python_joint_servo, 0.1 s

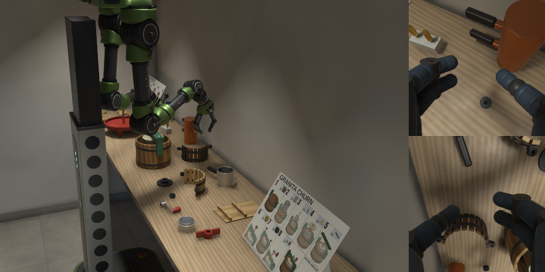R joints -29 -4 116 -16 -76 -155, 449 -49 1049, -1 0 -100, -100 -5 1, 36, tips 0 -27 145, 12 26 146, -12 26 146. L joints 44 -19 109 49 -67 42, 429 430 990, 60 43 -68, 46 -88 -14, 42, tips 0 30 145, 12 -29 147, -12 -29 147. Torso joints 816. Base. Camera -386 -1893 1753, 39 86 -34, 91 -41 2
right.servo_j([-0.507, -0.068, 2.021, -0.288, -1.328, -2.708])
right.gripper.move(0.036)
right.move_thumb(0.000, -0.027, 0.145)
right.move_index(0.012, 0.026, 0.146)
right.move_middle(-0.012, 0.026, 0.146)
left.servo_j([0.769, -0.339, 1.904, 0.853, -1.177, 0.739])
left.gripper.move(0.042)
left.move_thumb(0.000, 0.030, 0.145)
left.move_index(0.012, -0.029, 0.147)
left.move_middle(-0.012, -0.029, 0.147)
torso.move(0.816)
base.move(0.000, 0.000, 0.000)

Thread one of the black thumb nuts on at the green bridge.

right.servo_j([-0.330, -0.011, 1.963, -0.293, -1.333, -2.710])
right.gripper.move(0.037)
left.servo_j([0.644, -0.245, 1.840, 0.663, -1.114, 1.463])
left.move_index(0.012, -0.028, 0.146)
